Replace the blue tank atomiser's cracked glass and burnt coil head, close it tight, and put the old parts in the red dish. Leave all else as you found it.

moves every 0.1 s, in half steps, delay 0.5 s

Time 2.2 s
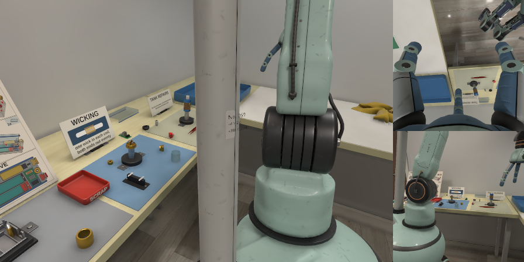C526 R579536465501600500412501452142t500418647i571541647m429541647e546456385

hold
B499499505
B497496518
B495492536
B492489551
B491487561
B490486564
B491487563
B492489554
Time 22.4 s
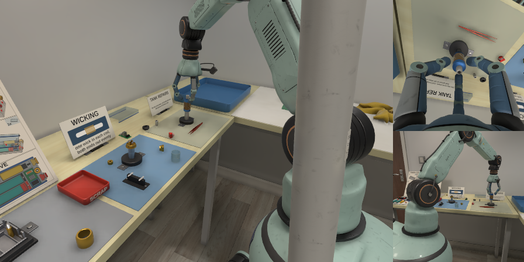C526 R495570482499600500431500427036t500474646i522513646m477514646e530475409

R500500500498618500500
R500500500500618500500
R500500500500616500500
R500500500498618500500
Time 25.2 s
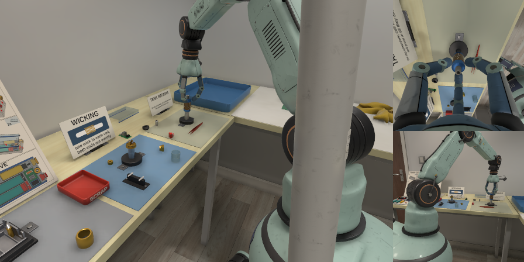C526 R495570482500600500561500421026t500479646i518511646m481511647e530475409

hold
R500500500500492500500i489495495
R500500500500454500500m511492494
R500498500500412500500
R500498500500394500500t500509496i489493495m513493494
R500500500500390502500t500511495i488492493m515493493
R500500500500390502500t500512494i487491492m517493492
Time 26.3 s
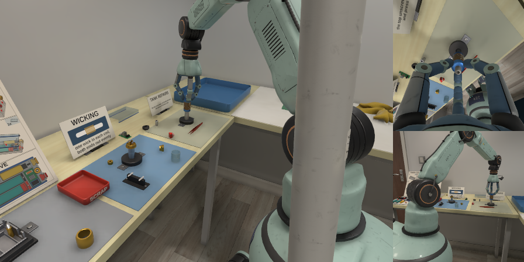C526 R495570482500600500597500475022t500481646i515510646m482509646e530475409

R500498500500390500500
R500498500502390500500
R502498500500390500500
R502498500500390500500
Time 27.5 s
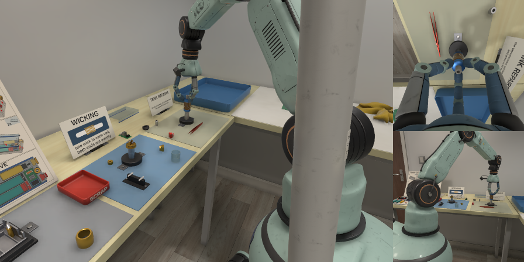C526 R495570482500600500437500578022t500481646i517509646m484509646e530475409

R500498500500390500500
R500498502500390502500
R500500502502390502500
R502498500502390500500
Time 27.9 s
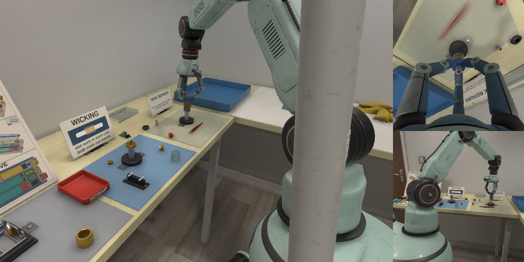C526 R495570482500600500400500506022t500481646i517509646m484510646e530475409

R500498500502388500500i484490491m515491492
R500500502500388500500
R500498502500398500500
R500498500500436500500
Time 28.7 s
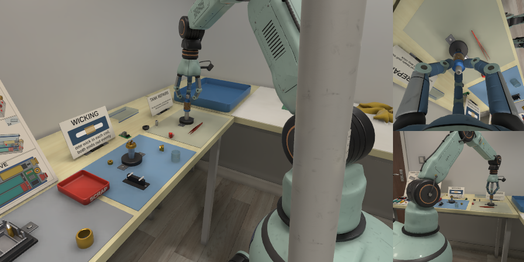C526 R495570482500600500503500400022t500482645i516510646m483510647e530475409

R500500502500502500500t500501500i499500500m501500500
R500500502500506500500t500498500i502501500m498501500
R500500500500518500500t500496500i504502500m497502500
R500500500500552500500t500495499m497502499
R500500500500588500500
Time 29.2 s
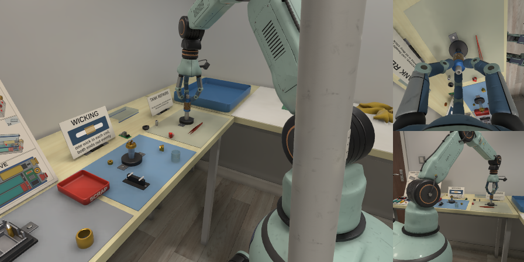C526 R495570482500600500522500402022t500481646i516510646m483509647e530475409

R500500500500604500500t500499500i502501500m497502500
R500500500500608500500t500499501i502501500m498501500
R500500500500606498500t500499501
R500500500498608498500
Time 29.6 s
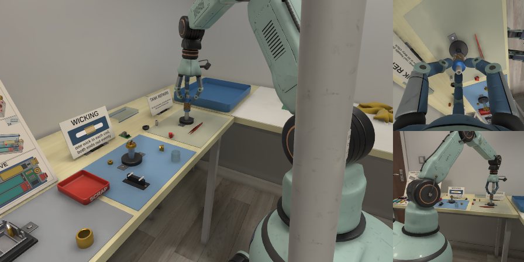C526 R495570482500600500510500401028t500478646i519512646m481511647e530475409

R500500500498606500500i501500500
R500500500500606500500t500499500
R500500500500608500500
R500500500500608500500
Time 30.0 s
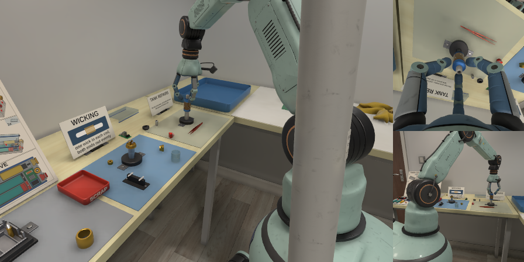C526 R495570482500600501430500428034t500475646i521513646m478513647e530475409

R500500500498606500500
R500500500498600500500
R500500500500564498500
hold
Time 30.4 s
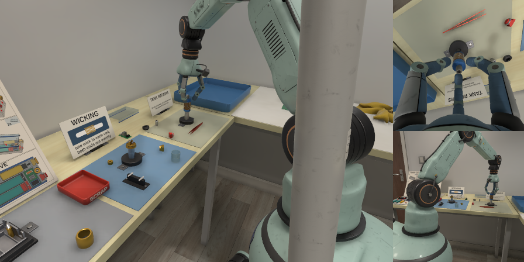C526 R495570482500600500400500491035t500475646i522513646m478513647e530475409

hold
hold
Rt500504500i496497500m504497500
hold
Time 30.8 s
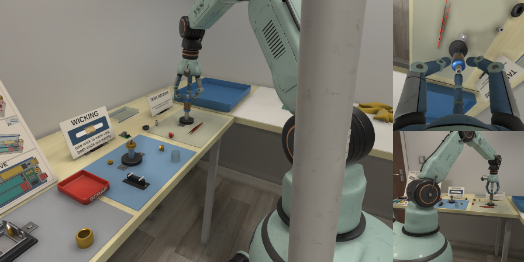C526 R495570482500600500422500563035t500474646i522513646m478513647e530475409

Rt500504500m504498500
Rt500504500i496498500m505498500
Rt500504500i496498500m505498500
Rt500502500i499500500m504497500
Ri497498499m503498499
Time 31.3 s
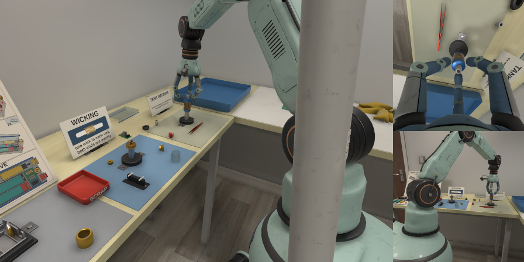C526 R495570482500600500423500564032t500476646i521512646m479512647e530475409

Rt500506497i491494495m509495495
Rt500509496i487492493m512493493
Ri488493494
R500500500500478502500
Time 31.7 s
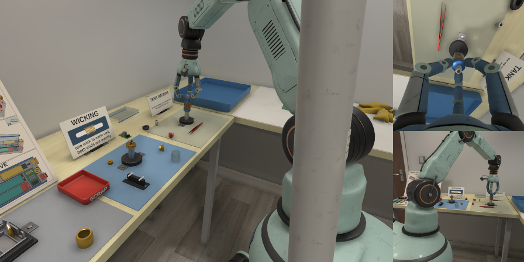C526 R495570482500600500423500564023t500480646i517510646m484509647e530475409

R500500500500438502500
R502498500500412500500
R502498500500404500500t500509496i488493494
R500500500500400500500t500510496i486491493m513493493
R500500500502400500500t500511495i485490492m515492492
R502498500502400500500t500512495i484490491m516491491
R502498500500400500500
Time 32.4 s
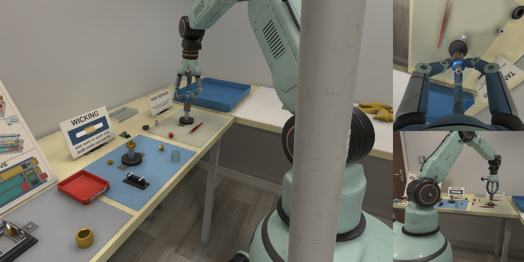C526 R495570482499600500411499545022t500480646i517510646m484509646e530475409

R502496500500402500500t500511495
R502496500500400502500
R500496500500424500500
R500498502500464500500
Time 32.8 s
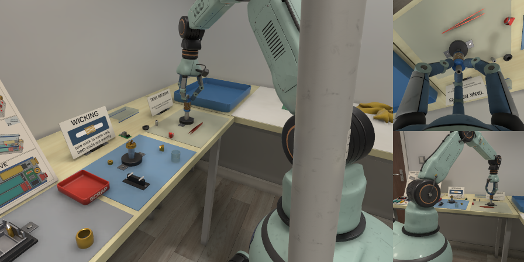C526 R495570482500600500404500474022t500481646i517510646m484509646e530475409

R500500500500490500500
Rt500507497i489493495m511494495
hold
R500490500
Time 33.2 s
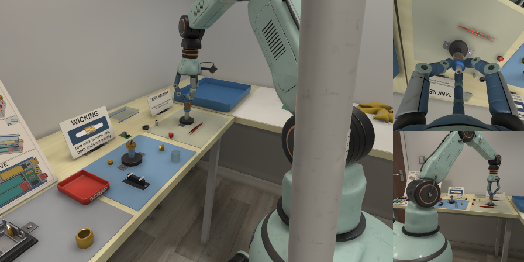C526 R495570482500600500448500415021t500481646i517510646m484509646e530475409

R500474500
R504462497
R511456494
R530476485
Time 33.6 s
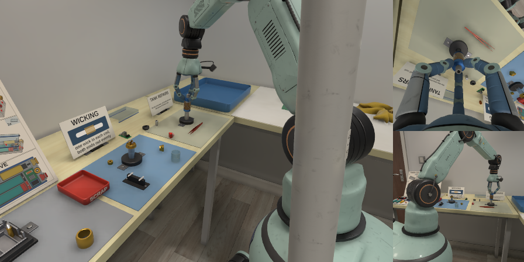C526 R495569482500600500463500407022t500481646i517510646m485509646e530475409

R556512471
R571544463
R571562463t500509496i487493494m511493494
R560570468t500510496i486493493m512492493
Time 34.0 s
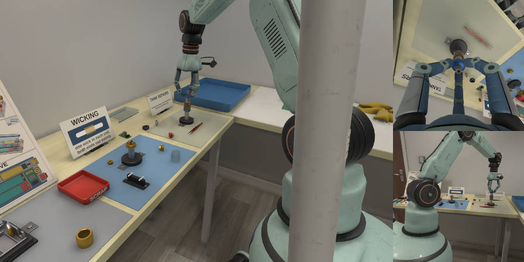C526 R495563482500600500462500407022t500481646i517509646m485510646e531472407

R549568476t500511495i484492492m514491492
R536560482t500512494i484491491m515491491
R519548489
R507538495t500510496i487492493m513492493
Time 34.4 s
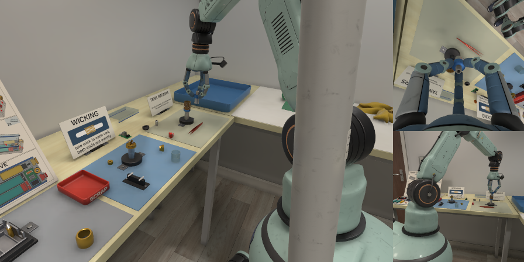C526 R506566476500600500462500407022t500481646i517509646m485509646e535468402

R502528500t500508497i489494495m510494495
R500518500
R500508500
hold
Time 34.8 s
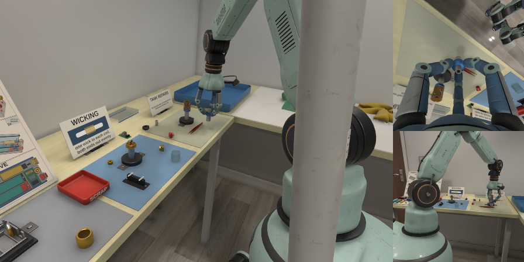C526 R517582471500600500463500407021t500481646i517510646m485509646e538468404

Rt500510496i487493494m512493494
Rt500511495i486492493m513492493
Rt500506498i493496497m507496497
Rt500499500i500499500m500500501
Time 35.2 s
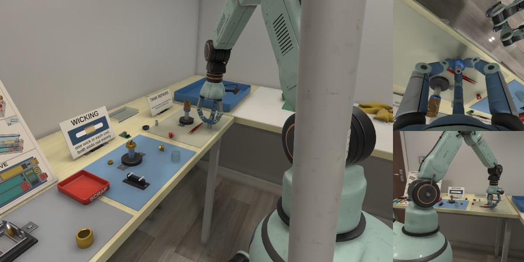C526 R518587470500600500463500407022t500480646i517509646m485509646e537469405

Rt500497500i502501500m498501500
Rt500495500i504502500m497502500
Rt500493500i506504500m493504499
R500500500t500494500i506504500m492504500
Rm495503500
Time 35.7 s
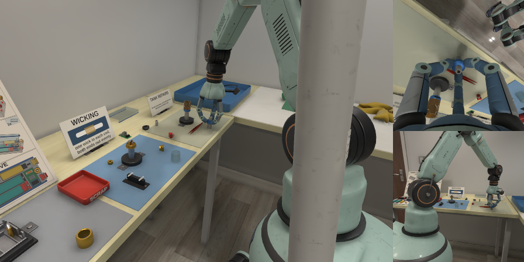C526 R518587470500600500463500407022t500480646i517510646m484509646e537469405

Rt500499500i502501500
hold
hold
R500488500
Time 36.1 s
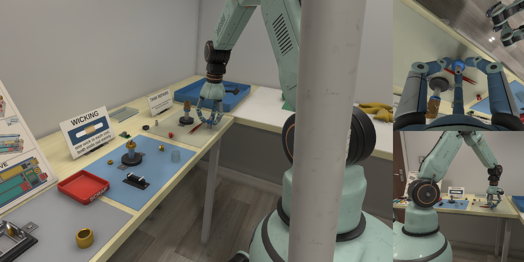C526 R518587470500600500463500407036t500473646i522513646m478512646e537470406

R500470500
R496452503
R487438506
R468434515
R442438529
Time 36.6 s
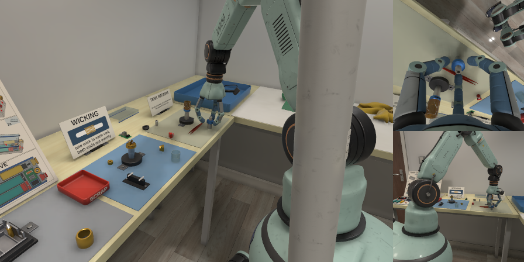C526 R518586470500600500463500407040t500472646i524514646m476514646e537469405

R425456540500500500500
R418474543
R429498537
R453522523
